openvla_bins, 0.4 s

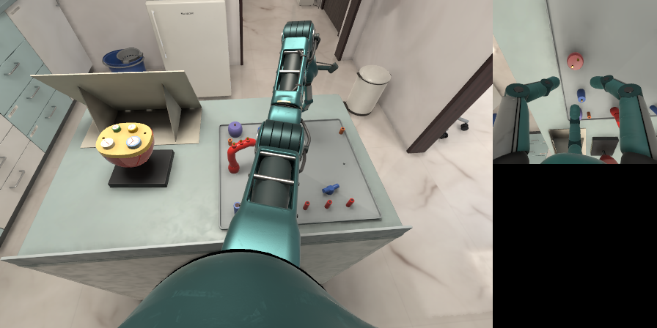R 152 -201 754, -1 58 81, -51 70 -50, 57, tips 0 -37 152, 32 18 152, -32 19 152. Base. Head -5 54. Camera 1506, 0 -58 -81

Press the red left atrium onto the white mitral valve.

142 157 167 126 130 130 99 128 128 128 128 128 128 128 128 128 128 128 128 128 128
